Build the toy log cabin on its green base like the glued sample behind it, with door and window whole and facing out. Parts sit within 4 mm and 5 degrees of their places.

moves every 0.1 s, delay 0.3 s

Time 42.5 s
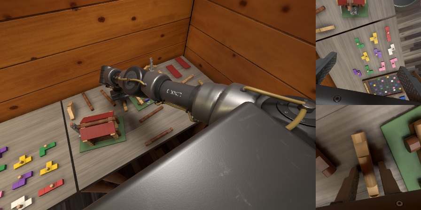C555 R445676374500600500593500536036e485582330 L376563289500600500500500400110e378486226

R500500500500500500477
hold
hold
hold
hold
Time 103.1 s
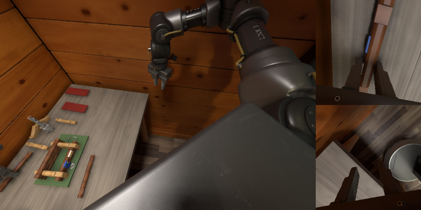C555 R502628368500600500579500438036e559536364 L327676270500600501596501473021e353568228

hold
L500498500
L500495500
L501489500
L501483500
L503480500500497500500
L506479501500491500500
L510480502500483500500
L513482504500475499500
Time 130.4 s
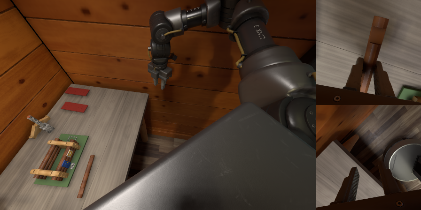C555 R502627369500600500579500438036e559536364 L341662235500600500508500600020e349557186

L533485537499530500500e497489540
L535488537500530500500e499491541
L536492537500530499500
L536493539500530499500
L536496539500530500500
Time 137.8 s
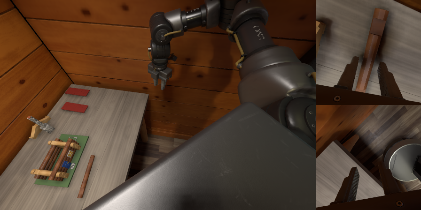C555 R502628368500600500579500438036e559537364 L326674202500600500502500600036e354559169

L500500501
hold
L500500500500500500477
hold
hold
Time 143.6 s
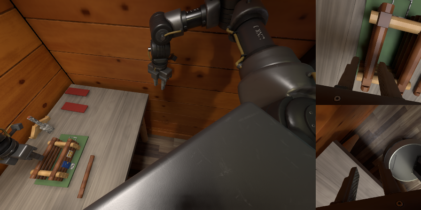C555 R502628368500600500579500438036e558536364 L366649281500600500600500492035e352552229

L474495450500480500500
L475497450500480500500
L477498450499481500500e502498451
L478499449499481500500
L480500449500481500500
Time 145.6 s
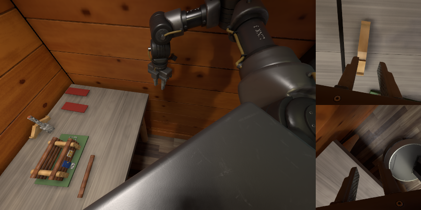C555 R502628369500600500579500438036e559536364 L329656178500600500532500595035e369557142

hold
hold
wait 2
L501499502
hold
hold
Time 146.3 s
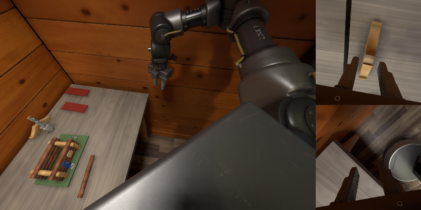C555 R502628368500600500579500438036e559536364 L329660175500600500525500597035e369557142

L500500500
hold
L500501500
L500507499
L500514499
L500520499500500501500
L499522500
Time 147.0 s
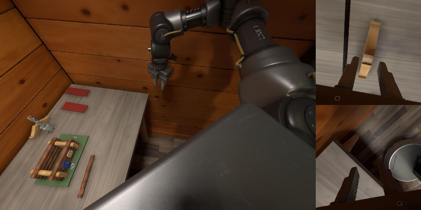C555 R502628368500600500579500438036e559536364 L329660175500600500525500597035e368557142

L500519500e489497513
L500514500
L501507500
L500501501500500500500
hold
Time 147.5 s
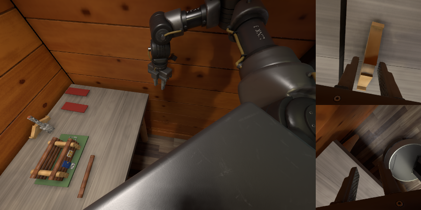C555 R502628368500600500579500438036e559536364 L329669175499600500525500597035e364556148

hold
L500500500500500500477
hold
hold
hold
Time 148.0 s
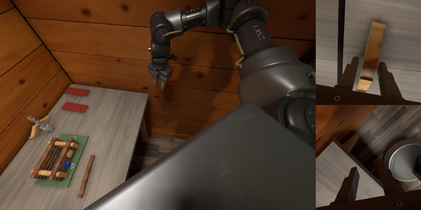C555 R502628368500600500579500438036e559536364 L329671175500600500525500597035e363556150

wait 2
L500498500
L501493500
L502486503
L508480515
L515478529500499500500
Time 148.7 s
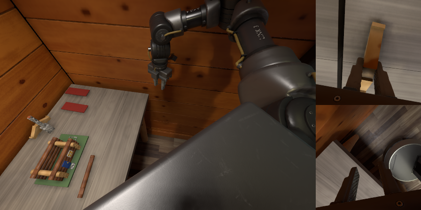C555 R502628368500600500579500438036e559536364 L329671175500600500525500597020e363556149

L521480540500498500500
L523484544500498500500
L524486546500498499500
L524487545500497499500
L523488545
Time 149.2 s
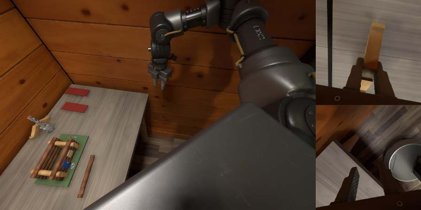C555 R502628369500600500579500438036e559536364 L335662186499600500523500597020e365555147

L523489545500498500500
L524489545500498500500
L524489546501497499500
L524490545
L525490546500498500500
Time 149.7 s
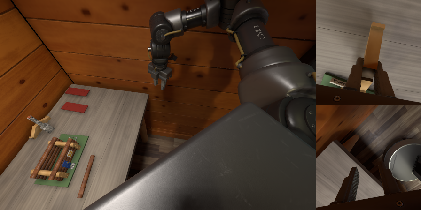C555 R502628368500600500579500438036e559536364 L347655210499600500520501598020e358555159

L525490546500498500500e486495550
L524490546500497500500
L523491546
L524492545500498499500
L525492545500498499500
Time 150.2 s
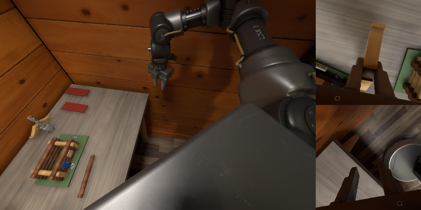C555 R502628368500600500579500438036e559536364 L360649234499600500515500599020e350554181

L524492544500497500500e501494553
L520494539e504493548
L516496531501498500500
L512497522
L507499512
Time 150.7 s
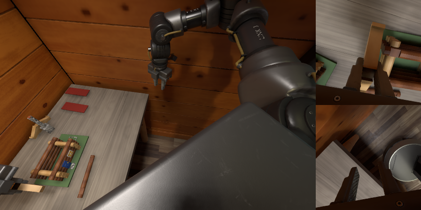C555 R502628368500600500579500438036e559536364 L373645258500600500511500599020e348552209

L503500506
hold
hold
hold
hold
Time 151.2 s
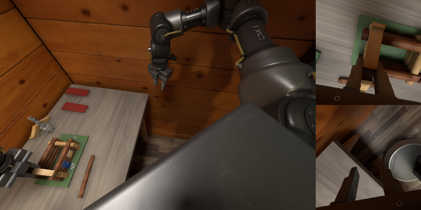C555 R502628368500600500579500438036e559537364 L378644269500600500509500600020e350551221

hold
L500500499500499500500
hold
L500499499
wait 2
L500506501493500500500e504496520
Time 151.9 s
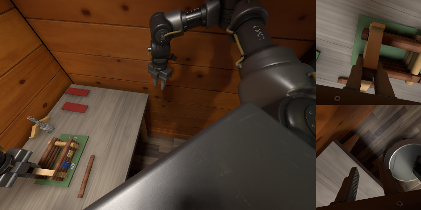C555 R502628368500600500579500438036e559537364 L378644269500600501508499600020e350551221

L499511501487500501500e511494538
L499512503485500502500e512496542
L500509503488500501500e511499533
L500505501e507498520
Re499499500 L500504499e503500508
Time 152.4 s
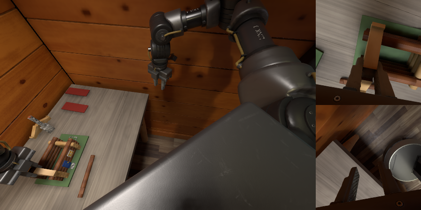C555 R502627369500600500579500438036e559536365 L378646269500600491508509599020e352550229

L500504499
L500502501501500500500
L500499503505500500500
L501501501509500500500
L501501498510500499500
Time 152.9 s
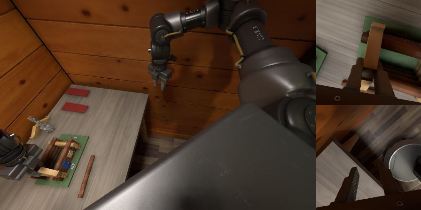C555 R503628368500600500579500438036e559537364 L378650270499598481508519598020e355550238

L500501496510500499500
L499502497508500499500
L500502499505500499500
L500501500502500500500
L500501500501500500500
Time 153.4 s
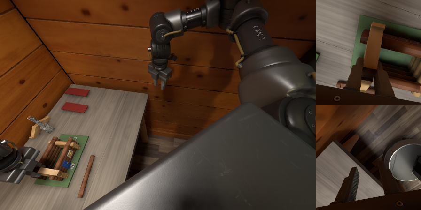C555 R502628368500600500579500438036e559537364 L378650269499600494508506600020e352551229

hold
hold
L500501500500500500515
hold
hold
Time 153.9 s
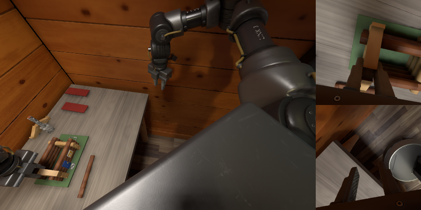C555 R502628368500600500579500438036e558537364 L378651269500600500508500600020e350552224

hold
L500498499
L500492499
L499484501
L496472506
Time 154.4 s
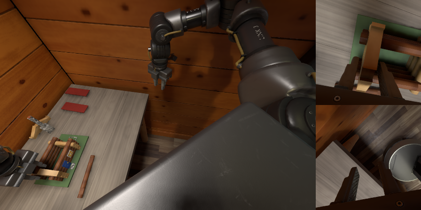C555 R502628368500600500579500438036e559537364 L378651269500600500508500600035e350552224

L490464512500499500500
L479469523501494498500
L469479533502488496500e502488505
L465490538504481494500e502496507
L463496541507475494500e502503508
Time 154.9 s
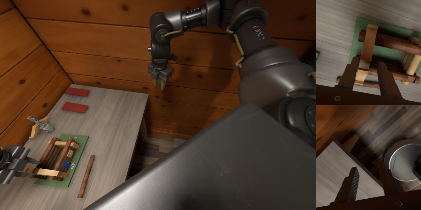C555 R502628368500600500579500438036e559537364 L376640271500600500508500600035e350545223

L462500541508471494500
L463503541509471494500
L463507541510471495500
L463512541510471497500
L463518541511471498500
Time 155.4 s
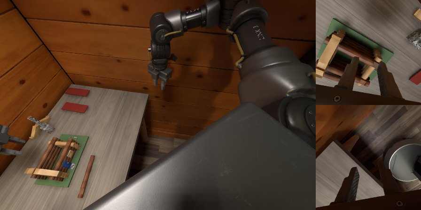C555 R502628368500600500579500438036e559537364 L358635291508599510471493595035e351545227

L464523539511471499500
L467530534511471500500
L471536529511471501500
L478537520511471502500
L486534513510474502500e504529498
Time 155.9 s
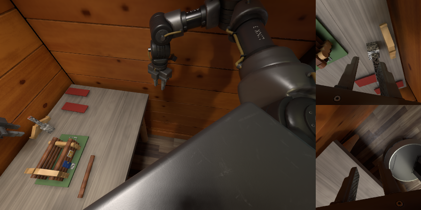C555 R502628368500600500579500438036e559537364 L338642313504595532427481565035e354556235

L492525506508481502500
L496516503505487502500
L499507501
L501503500501498501500
hold
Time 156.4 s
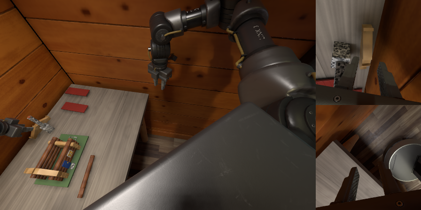C555 R502628368500600500579500438036e559536364 L328658323485588545406472522035e357570238

hold
L497505502
L495512503
L496519503
L499522501
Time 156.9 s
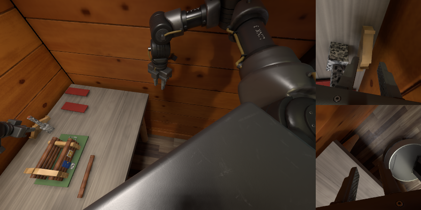C555 R502628368500600500579500438036e559536364 L328660323481587546406471516035e357573237

L500520500
L500514500
L500507499
hold
hold
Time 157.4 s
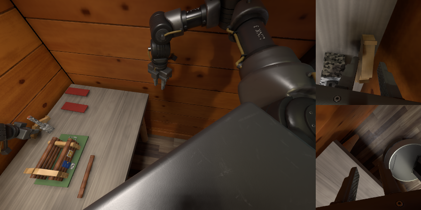C555 R502628368500600500579500438036e559536364 L326669324481587546406471516035e361579241

hold
L500500500500500500477
hold
hold
hold
hold
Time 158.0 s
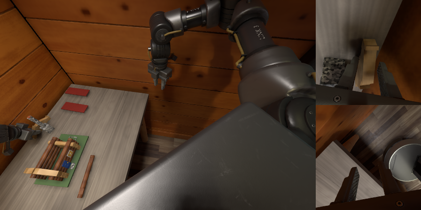C555 R502628368500600500579500438036e559536364 L326671324481587546406471516035e361580242

hold
L500498500
L501492500
L501482500
L502465499
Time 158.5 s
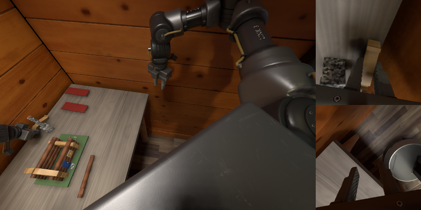C555 R502628368500600500579500438036e559536364 L326671324481587546406471516019e361580242

L503451499e486468485
L504444499e487464486
L504442497500501499500e488464487
L504444489500507498500
L503448479499513497500
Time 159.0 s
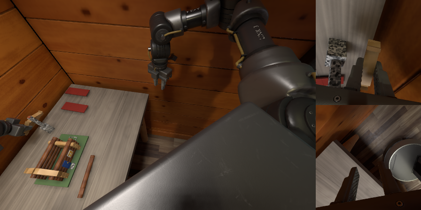C555 R502628368500600500579500438036e559537364 L327655324480587546406470516019e357572237

L506455467498521496500
L512462458498527495500
L522470453497530494500
L532477454496531494500
L545488463496531495500e498485478
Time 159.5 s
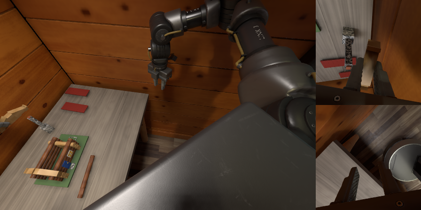C555 R502628368500600500579500438036e559537364 L330628313495588547411474537019e350555224

L554500475495531495500e499490494
L557512491494531496500
L555521506494531496500
L549531515494531496500
L540536518494530497500
